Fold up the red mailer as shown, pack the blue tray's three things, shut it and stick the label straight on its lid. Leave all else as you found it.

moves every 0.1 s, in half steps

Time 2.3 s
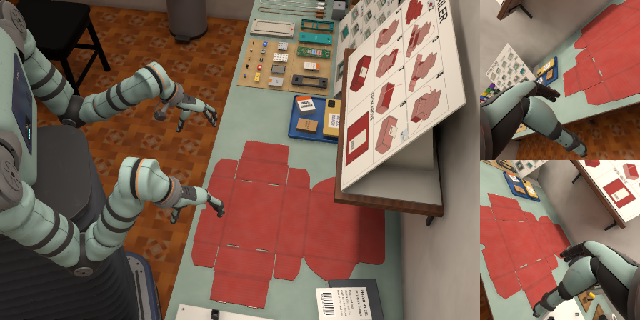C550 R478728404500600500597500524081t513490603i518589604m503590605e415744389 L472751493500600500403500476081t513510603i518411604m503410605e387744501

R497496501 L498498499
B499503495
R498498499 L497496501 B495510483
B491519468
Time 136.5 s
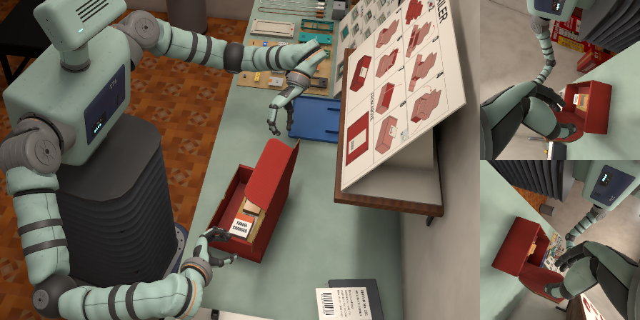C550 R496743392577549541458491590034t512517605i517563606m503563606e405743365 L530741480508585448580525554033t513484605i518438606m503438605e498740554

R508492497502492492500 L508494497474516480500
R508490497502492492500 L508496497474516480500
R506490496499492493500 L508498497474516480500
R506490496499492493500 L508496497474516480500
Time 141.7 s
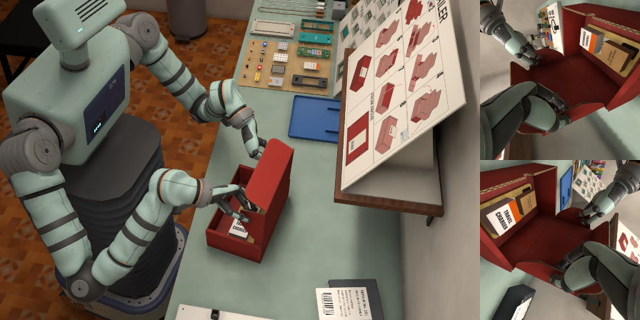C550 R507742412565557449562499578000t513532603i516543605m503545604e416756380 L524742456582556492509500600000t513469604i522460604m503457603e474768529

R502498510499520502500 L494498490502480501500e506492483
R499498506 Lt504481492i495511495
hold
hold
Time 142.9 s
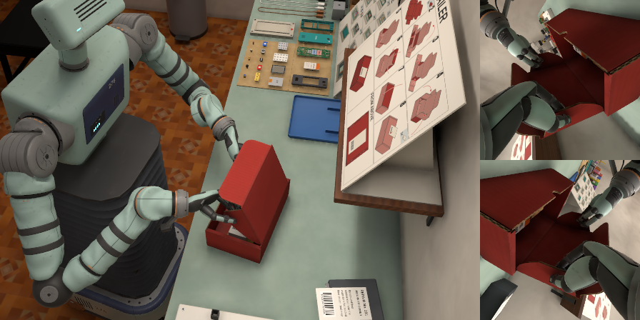C550 R498749415583525450553492585000t512533603i516543605m503544604e395764380 L516749459594525478521508597000t512468604i515458605m503457603e467773552

R481528502484482483500 L486526513499518475500
R482528500481482484500 L489528512501518476500
R484530501481482484500 L489528512503518477500
R487528500482484486500 L490528511505516478500
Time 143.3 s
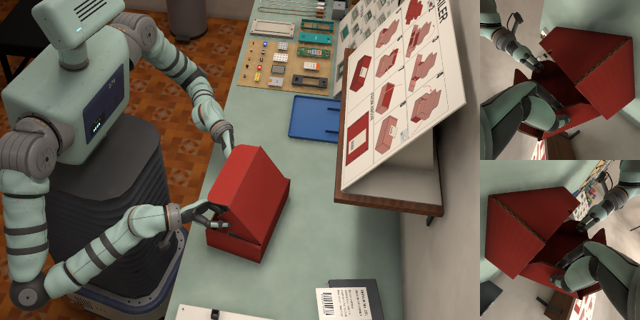C550 R494754416591508460540498591000t512533603i516543605m503544604e384762377 L513754462593508465535502594000t512468604i514458605m503457603e464771565

R491518500488490492500 L495518506503510486500
hold
hold
R500500500499500502500
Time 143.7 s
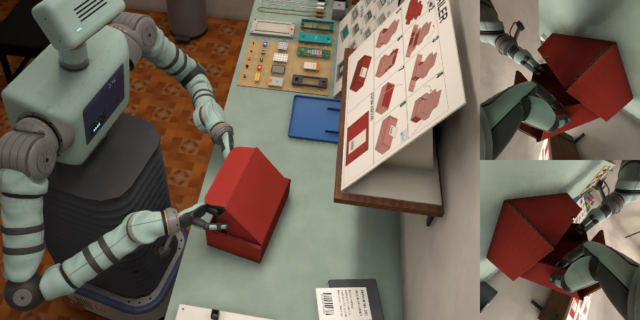C550 R494755416593505462538500593000t512533603i516543605m503544604e381762377 L512756462593504463537500593000t512468604i514458605m503457603e464770568

Lt503482492m501502499
Lt502487495i502510496
Lt501495499i501503499m500501500
Lt500501500i499500500m499500500
Lt500501500i499499500m500499500
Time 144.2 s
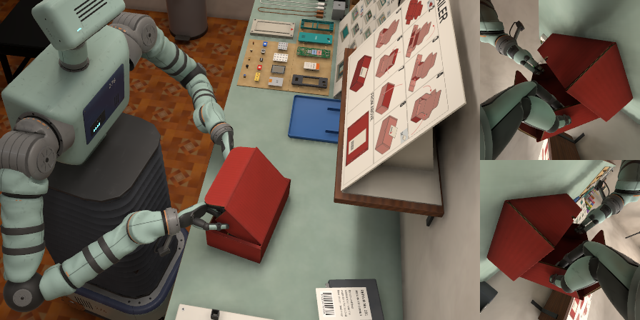C550 R494755416593505462538500593000t512533603i516543605m503544604e381761376 L512756462593505463537500593000t512469604i515457605m503457604e464770568

Lt500501500i499498500m500498500
Lt500501500i499497500m500497500
Lt501505500i499492500m499493501
Lt501509499i500487500m500490501
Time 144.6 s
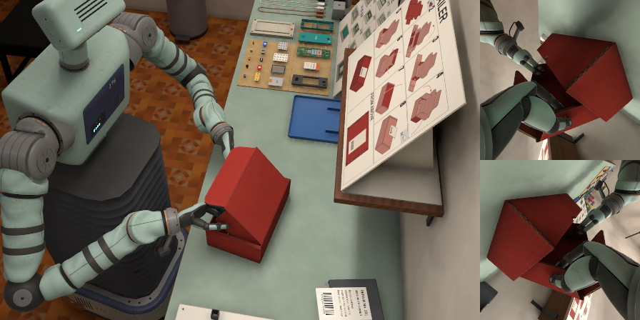C550 R494755416593505462538500593000t512533603i516543605m503544604e381761376 L512756462593505463537500593007t512473604i514454605m503453604e464770568

Lt501509499i501490500m500491501
R500500500 Lt500504500i503494500
Lt500500501
Rt503517493i500489495m500498499 Li503499501m500499501
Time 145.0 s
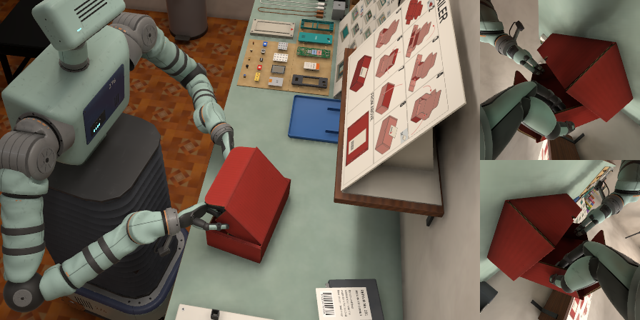C550 R494755416593505462538500593000t512533603i516543605m503544604e381761376 L512756462593505463537500593023t513480604i516444605m503444605e464770568

L495498504500502500500i502500500
L482496513500516500500t500499500i501500500
L468496522500530500500
L464494526499534502500
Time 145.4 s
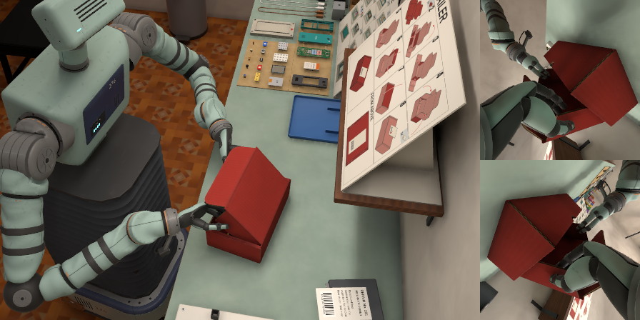C550 R494755416593505463538500593000t512533603i516543605m503544604e381761376 L509756464588505452548499588022t513478605i518444605m503444606e467764575

L467492530496532507500
L482490531494516517500
L498488530491498527500
L503488529488490532500
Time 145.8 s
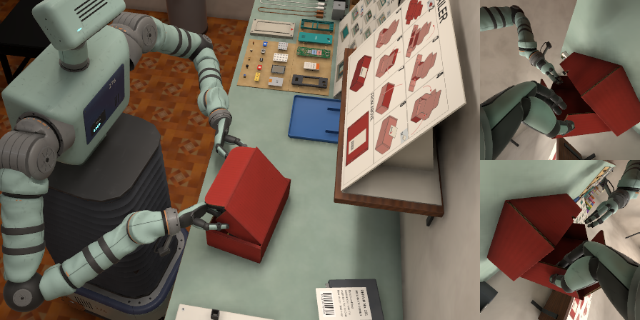C550 R494756416593505463538500593000t512533603i516543605m503544604e381761376 L504755470581513442557510582022t513478605i518444605m503444606e468755585

L505486530488488532500t500502500i500497500m500497500
L507486530488488532500t500508500i500492500m500492500
L508488529490488533500t500513500i500487500m500487500
L508486529490488533500t500514500i500487500m500486500
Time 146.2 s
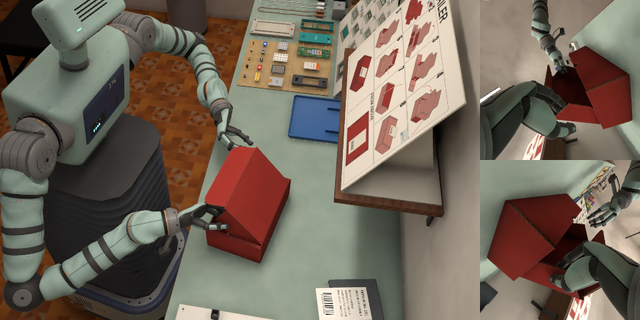C550 R494755416593505463538500593000t512533603i516543605m503544604e381761376 L506753476580529448544530584036t513485605i518436605m503436606e463756589

L508484524488488532500i500491500
L507478513488488532500
L508472502490488533500
L510466494490488533500
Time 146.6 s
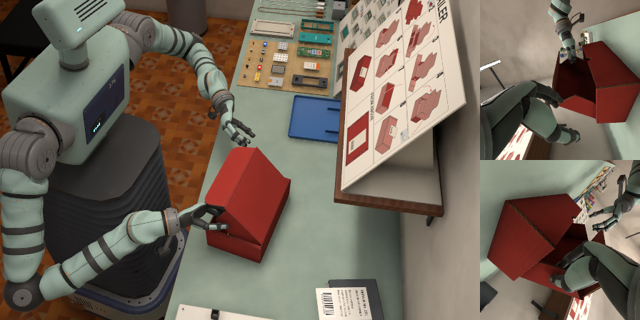C550 R494756416593505462538500593000t512533603i516543605m503544604e381761376 L508749480575544452527546584055t512494605i518428605m503427606e462757588

L511462488489488530500
L509462487489488530500
L509462487490488533500
L509462487490488533500
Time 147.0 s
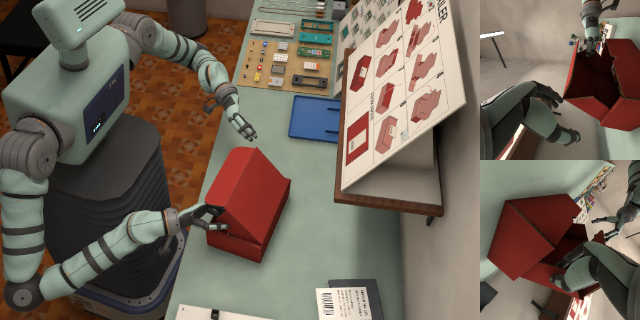C550 R494755416593505462538500593000t512533603i516543605m503544604e381761376 L510742477567559454506557582055t512495605i518427605m503427606e467760580

L510462489488486532500
L510464489489486530500
L511464488489488530500
L511464488490488533500
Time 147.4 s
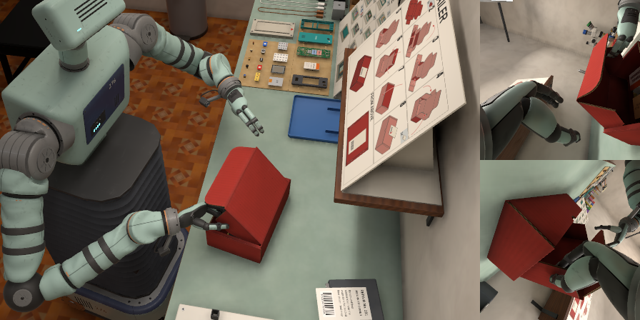C550 R494756416593505462538500593000t512533603i516543605m503544604e381761376 L512735474555570455484563576055t512495605i518427605m503427606e474761570

L509464487490488533500
L507466486488488532500
L503472486488488532500
L497484480488488532500
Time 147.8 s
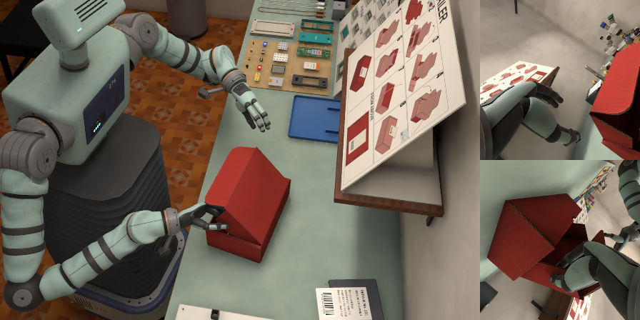C550 R494756416593505462538500593000t512533603i516543605m503544604e381761376 L513729471541578453461561569055t512495605i518427605m503427606e482759560

L490492477490488533500
L484500474490488533500e506510449
L482504470489488530500e498514447
L480506469489488530500e496512451
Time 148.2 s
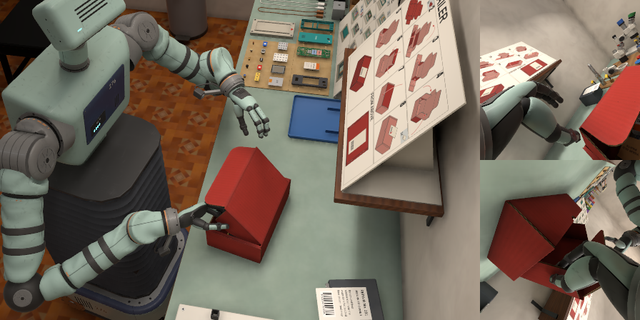C550 R494756416593505462538500593000t512533603i516543605m503544604e381761376 L510729464525582449441554559055t512495605i518427605m503427606e484761550

L481506472490488533500e495510453
L481506472490488533500
L480506469488488532500
L480508469488488532500
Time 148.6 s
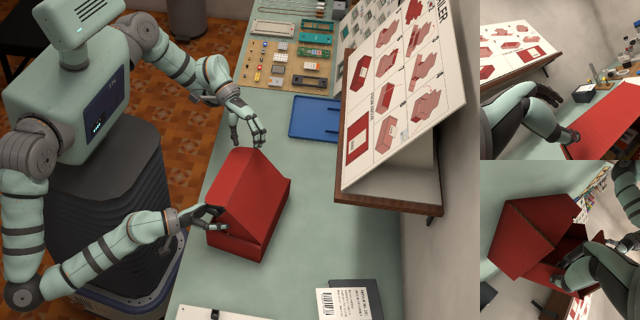C550 R494756416593505462538500593000t512533603i516543605m503544604e381761376 L506731457509582444423542549055t512495605i518427605m503427606e482763539

L481508472490488533500
L481506472490488533500
L480506474489490530500
L488502485494494517500
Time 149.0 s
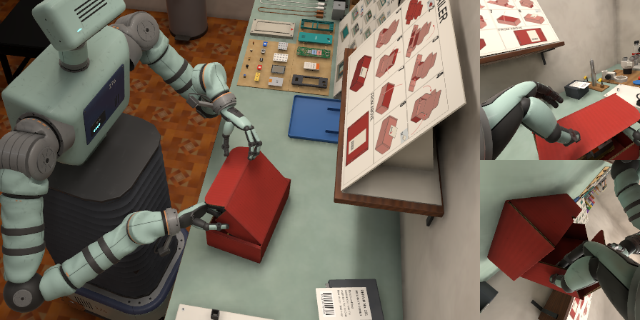C550 R494756416593505462538500593000t512533603i516543605m503544604e381761376 L501733450494578437411525539055t512495605i518427605m503427606e478765530

hold
L499498502
L499498502500500500500
Rt504520491i500486493 L501498503
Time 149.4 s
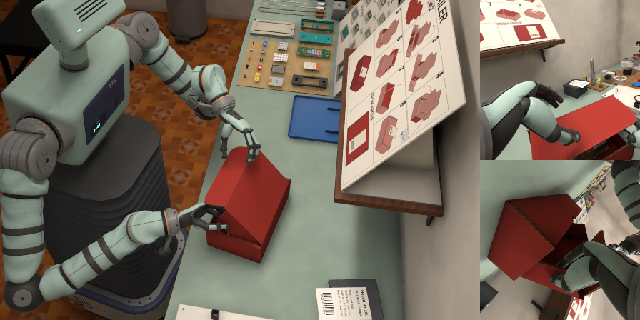C550 R494756416593505462538500593000t512533603i516543605m503544604e381761376 L500733450493577437410523538055t512495605i518427605m503427606e478765529

Rt505527485i500481489m501495497 L503508504
Rt504521490i499485493m500496498 L504520502
Rt501507498i498494498m500499500 L504524502
Rt499499500i498501500m500501500 L504522502
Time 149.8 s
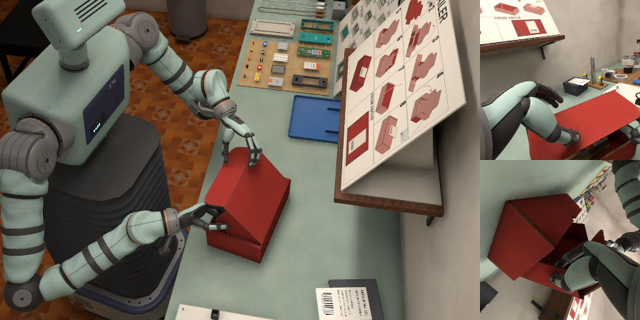C550 R493756416593505463537500593000t513533604i518544605m503544604e381761376 L501738450493577437410523538055t512495605i518427605m503427606e476767532

Rt499498500i498502500m500502500 L504514502
R497498501500498500500t500499500i499502500m500502500
R479496505500484500500t501499500i500503500m500503500
R461496509500470500500t501495500i500508500m500507501 L497498501498500499500
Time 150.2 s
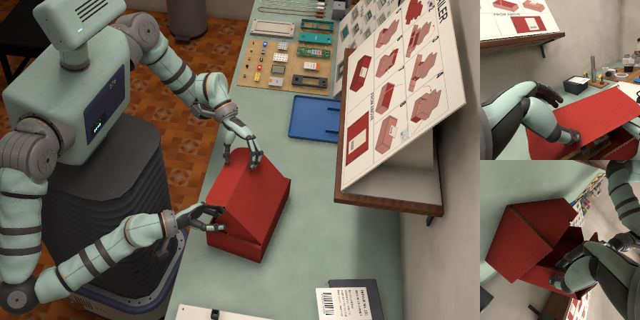C550 R491756417595505470530500595005t512530604i516546605m503547604e380759374 L502739450493577437410523538055t513495605i518427605m503427606e475768533

R453494505504466500500t501489500i500512500m500511501 L496506503495500488500
R451492495508468502500t500491500i501510500 L496516503490500475500t500499500
R457486478520482506500t500495500 L499524502491500473500
R466482460532498508500 L504528502493500478500t499499500
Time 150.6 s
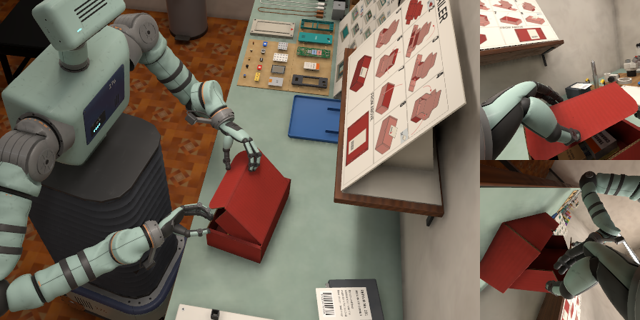C550 R481754414599510488513489599024t513521604i517557605m503557605e371744365 L502743449505574433415539536055t514494605i518427605m503426606e470772539

R471480451536506509500 L510530498496500491500
R473482452534506508500 L516530495501500503500m501501500
R483488471521504504500 L522528493504500513500t498500499
L524526492508500520500m500502499
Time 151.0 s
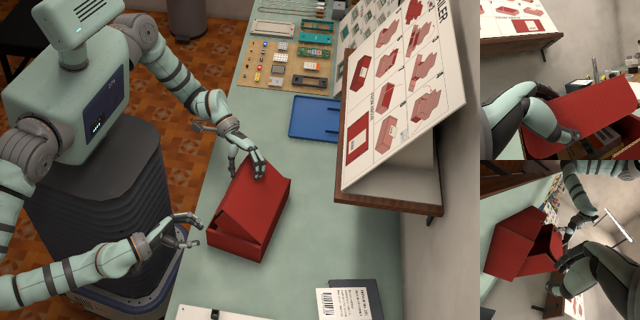C550 R477752406598518488517471594024t513521604i517557605m503558605e362740365 L506750448502575434414534537056t514495604i518427605m504426606e469772542

L515516497506500514500
Lm500503500
R498496504
L499498502t497498500m499503500
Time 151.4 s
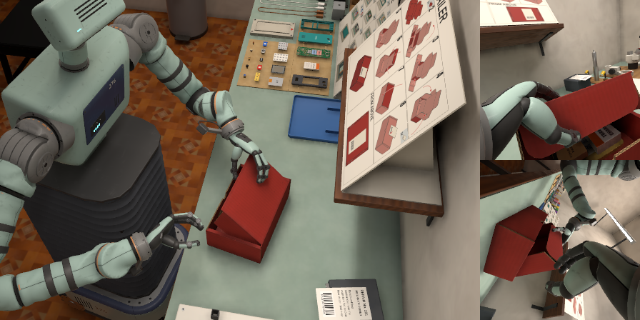C550 R477752406598517487517471594024t513521604i517557605m503558605e362740365 L507751447498576435412530538057t514496604i518427605m504426605e471772540

Lt497498501
Lt497497501
hold
hold
Lt499498500i500501500m500502500
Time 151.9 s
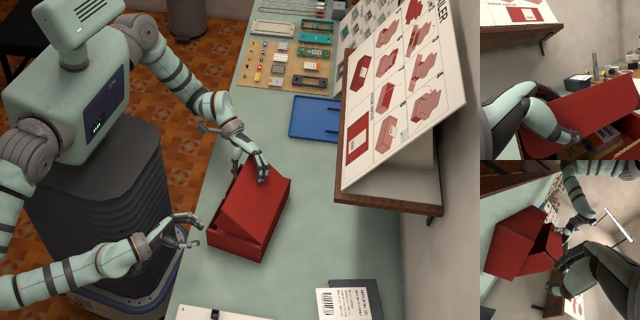C550 R477752406598517487517471594024t513521604i517557605m503558605e362740365 L507751447498576435412530538056t512495605i518427605m503427605e471772540

Lt500493500i500504500m500503500
Lt501488500i500508500m500504500
Lt501486500i500508500m500505500
Lt500491500i500504500m500504500
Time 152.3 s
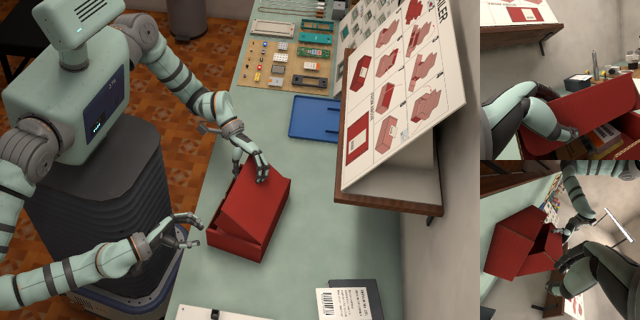C550 R477752406598517487517471594024t513521604i517557605m503558605e362740365 L507751447499576435412530537048t513490605i518432606m504427605e471772540

Lt500495500m500504500
Lt500499499i500502500
R508496497505502503500 L498502504497500496500t500501499i500501500m500503500
R538498479520504506500 L492514507492500485500i500499500m500502500
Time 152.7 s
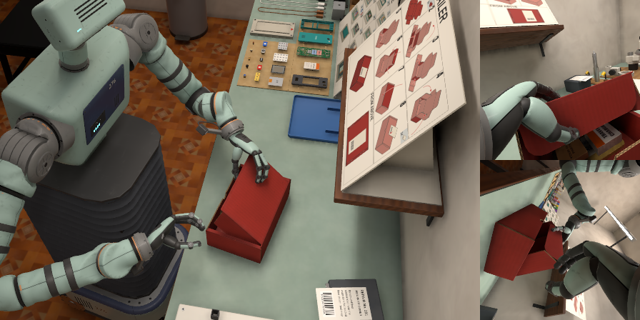C550 R479752405597519487519468593024t513521604i517557605m503558605e362741365 L507752447501575434413533537050t514492604i518431606m504428605e470772541

R563500460529506508500 L485526508489500474500t499500500
R573500454535506511500 L485530508489500469500t498500500
R573498454537506510500 L485528508490500472500m499502500
R571500453536508509500 L485522508491500482500
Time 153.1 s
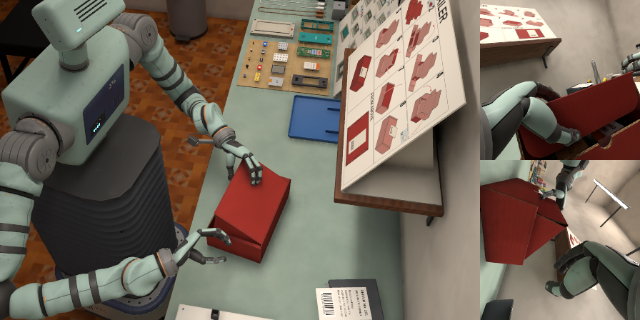C550 R495752394595529489526446580024t513521604i517557605m503558605e375743363 L504758449515568428422553533054t514494604i518430606m504427605e460776549

R571500453536508509500 L485512508497500496500
R573498454537506510500 L487500507504500513500i500499500
R573498454537506512500 L487494507510500525500t499498500
R571500453535508511500 L490496506514500530500i500501500m500506500
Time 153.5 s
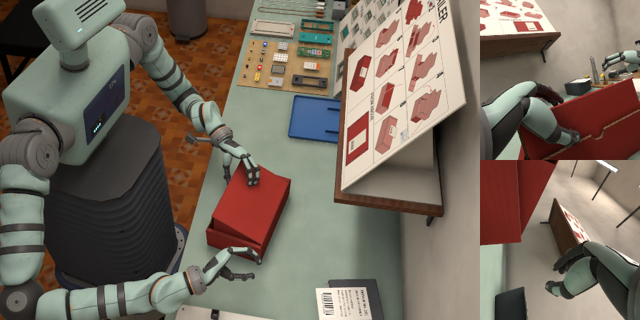C550 R511753384592539495534428561024t513521604i517557605m503558605e390742362 L502758450508572431416542535057t512495604i518429606m504423605e459777548

R571500453535508511500 L491500504514504530500m500505500
R571498453537508510500 L487502507515512528500t500501500i500501500m500501500
R571498453537508510500 L484502510517518524500t500502500i500499500m500499500
R570502455535508511500 L482504509517520520500t500503500i500497500m500498500
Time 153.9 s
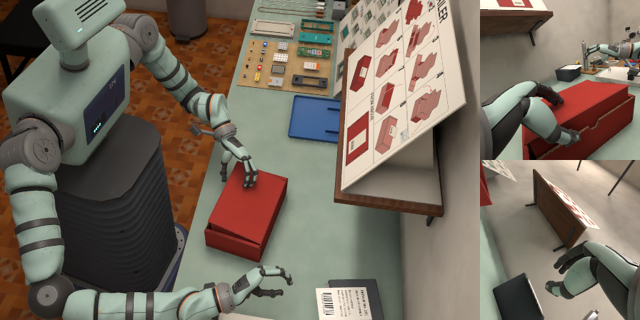C550 R527754373589546502542417537024t513521604i517557605m503558605e405739363 L499759451487580441414521547058t512495604i518429606m504420605e465774545

R561504460535508511500 L480506508512516515500t500504500i500496500m500499500
R541510472537508512500 L481510506507510508500t500504500i500496500m499500500
R521518486537508510500 L480512503t500507500i500493500m499498500
R505522494536508509500 L481514502i500494500m499498500
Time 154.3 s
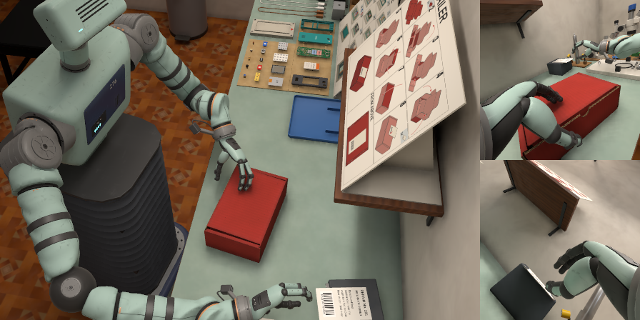C550 R535758368585551512550414511024t513521604i517557605m503558605e416737366 L495762452479582446416514553070t512501604i518423606m504414605e468773547

R499522497531508509500 L484512501t501503500i500495500
R498512499517504506500 L490508502m499502501
Lm499504501
R498498504500500500500
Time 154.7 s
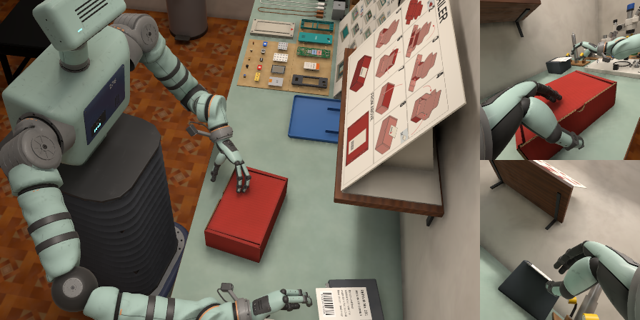C550 R535761368584553515553415500024t513521604i517557605m503558605e416739367 L493764452479582446417514553075t513503604i518419606m504412605e465774547

Lm499505501
Lm499506501
R499496502 Lm499507501
R505498503 L500494500
R525504504 L502476501499498502500m499507501
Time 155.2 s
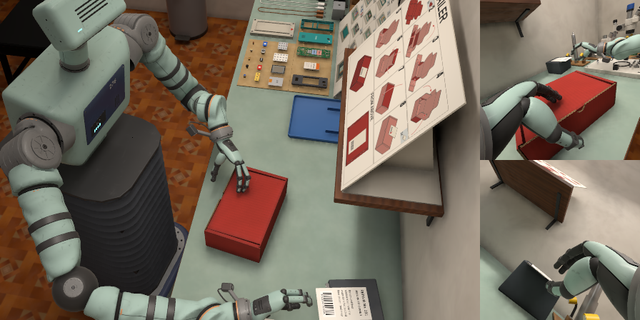C550 R535761368584553515553415500024t513521604i517557605m503558605e417739367 L493763452479582446417514553073t513502604i518419606m503416605e466774547

R540506505 L508460502t500496500i500503500
R542504506 L521462502498494499500t500490500i500508500m500506500
R537502503498502499500 L533470501499490497500t500488500i500511500m501510500
R530498502 L538474501499490497500t500488500i500510500m501511500
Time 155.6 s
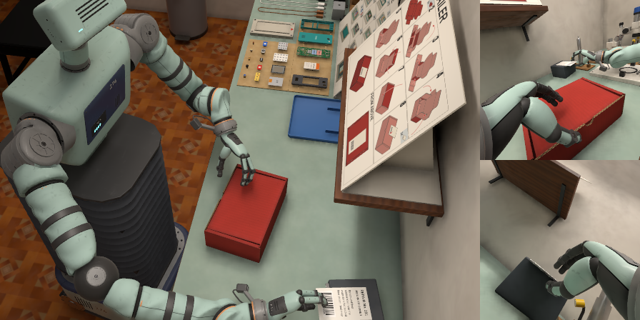C550 R544763368584552515553415501024t513521604i517557605m503558605e428738373 L498756452482581445414515549057t513494605i518426606m503424606e471771544

R521496502t500502500i501497500m500496500 L539474502497490496500t500489500i500510500m500512500
R510496503t500503500i501496500m500495500 L539476502497490496500t500489500i500511500m500512500
Rm500495500 L536480500496490498500t499490500i500512500m500513500
Rt500503501i500496500m500495500e512482499 L518488500t500492500i500507500m500506500
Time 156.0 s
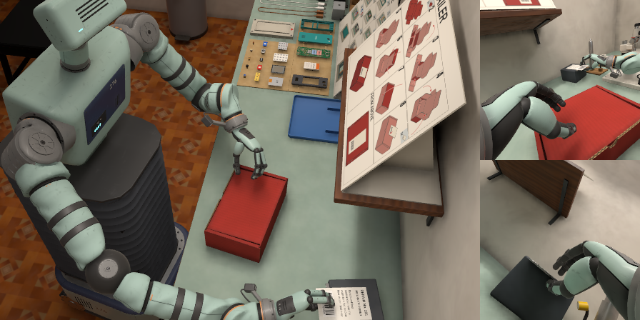C550 R548763368584552515553415501018t513523604i518554605m503553605e432737375 L507752452487580442411517543030t513482605i518440606m504439606e475769542

R496496503t500503501i500496500m500495500e515472497 Lt500497500i500506499m500506499
Rt500503500i500496500m500495500e514474498 Li500502499m500502499
Rt500505500i500496500m500495500e515478501 Lt500494499i499506499m500504499
R496494503t500505500i500496500m500495500 L510490503501498498500t500497499i500502500m500501500
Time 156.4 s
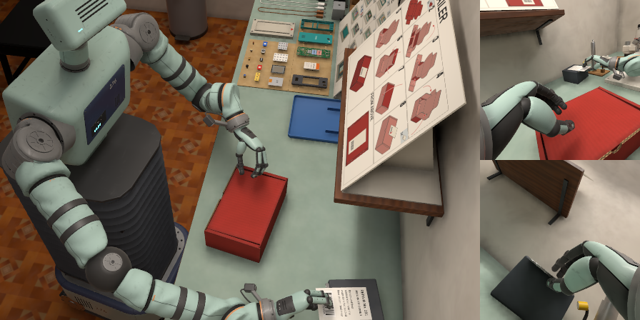C550 R548763368584552515553415501010t513527604i518550605m503547605e434731374 L507752452488580442411517542020t513477604i518445605m504444605e475769542

R495494502t500505500i500496500m500495500 L526482502499494497500t501489497i500507498m500504499
R495494502t500505500i500496500m500496500 L538478501496490498500t500501500i500498500m500500501
R494492504t500505500i500495500m500499500 L540478500496490498500i500497501m500499500
Rt500501499i500497500m500498499 L529482501499492497500
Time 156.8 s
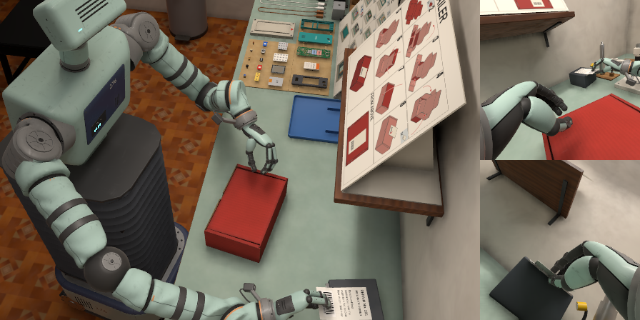C550 R547763368584552514553415501001t512531605i518545605m503545606e433730373 L515748452492580440409519537015t513474604i518447605m504446605e478766540

R495492502t501509497i499495498m501494497
R494492504t502518492i499491495m501491495
R492492503t503523489i498488493m501490494
R492492503m501490494 L497496501
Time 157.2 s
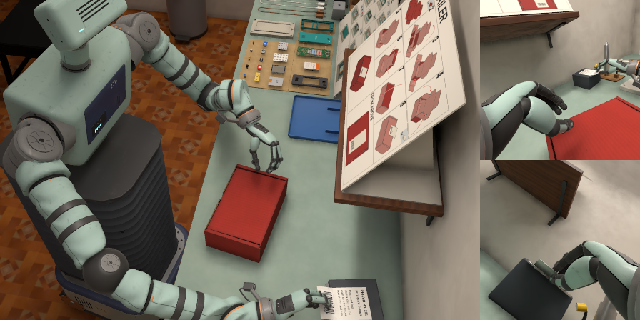C550 R547762368584552514553415501000t512534604i517543604m503544606e433730372 L517747452494580440408519535018t513476604i518445606m504445605e479766539

Ri500487494m501489494
R496490503t503520491i502487494
R503482504t503521490m499491496
R507470504501500498500i501490495
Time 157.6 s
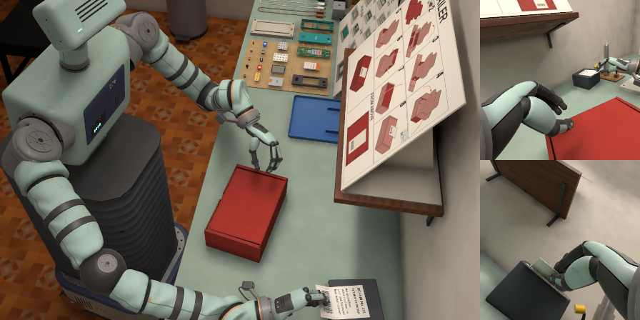C550 R547760368584552514553415501000t513534604i518541604m507542605e432729372 L517747452494580440408519535018t513476604i518445606m504445605e479766539

R510460503501500494500i498489495
R510452503499500488500i496489494
R512448504498500486500
R507444508499500488500
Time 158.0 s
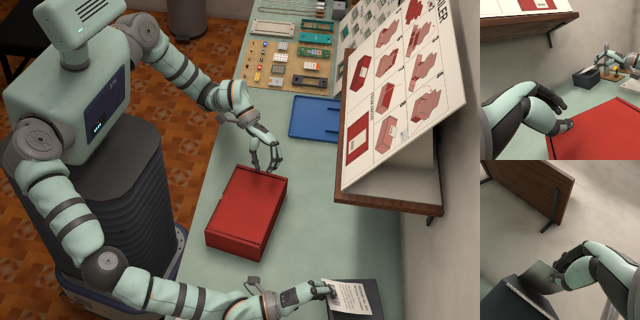C550 R550751368588546514547411501000t513534604i520540604m507542606e434727372 L517747452494580440408519535018t513476604i518445606m504445605e479766539

R499440520500502491500
R478456543501506494500t504522490i496489494
R454482568501510494500e440562485
R438496581499510493500e433596504
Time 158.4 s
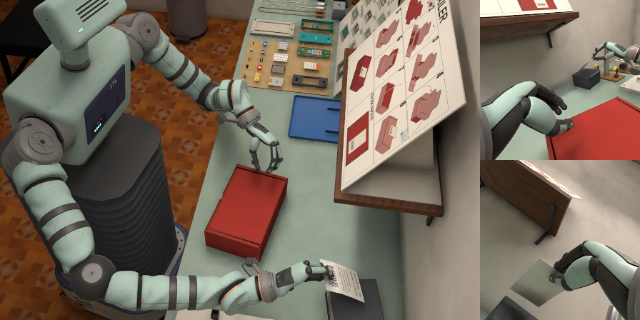C550 R546743377590542510542409499000t513534604i517541604m507542606e425733368 L517747452494580440408519535018t513476604i518445606m504445605e479766539

R435500583497510492500e439604523
R436500582497512492500e451576522
R436500584497512492500
R438502585499510493500
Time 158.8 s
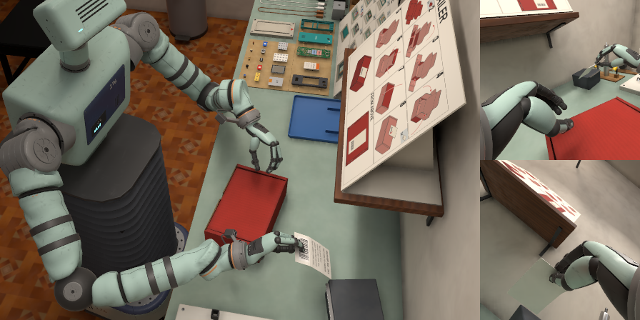C550 R532743394593537502537407497000t513534604i517541604m507542605e413749371 L517747452494580440408519535018t513476604i518445606m504445605e479766539

R438504585499510493500
R439506583499512493500t506521490m497491494
R439504583499512493500
R439504583499512493500
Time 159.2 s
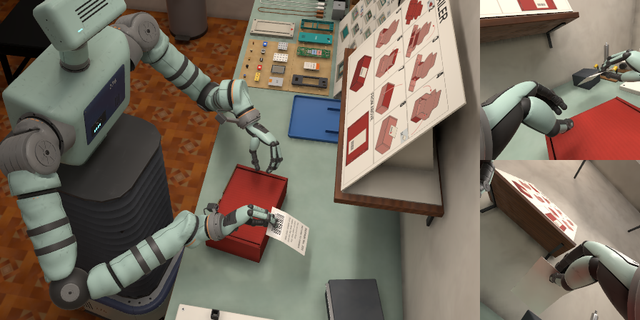C550 R519744411594532493532405495000t513534604i516542604m502541604e407758377 L517747452494580440408519535018t513476604i518445606m504445605e479766539

R439504583499512493500
R440504582499510493500
R440502582499510493500
R440502582499512493500
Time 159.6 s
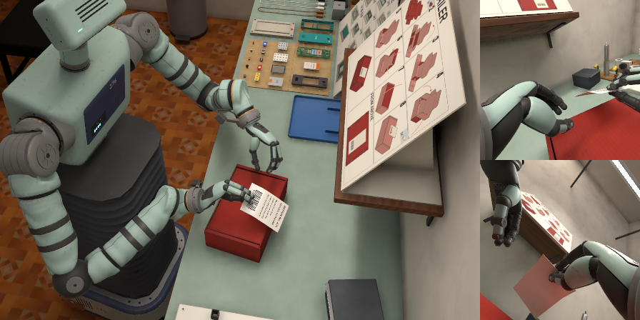C550 R506745429595528485527404492000t514534604i516542604m502539603e402770390 L517747452494580440408519535018t513476604i518445606m504445605e479766539

R440502582499512493500t503520490m502492496
R455500560498508495500
R480500526
Rt501520491i500486493m500495497
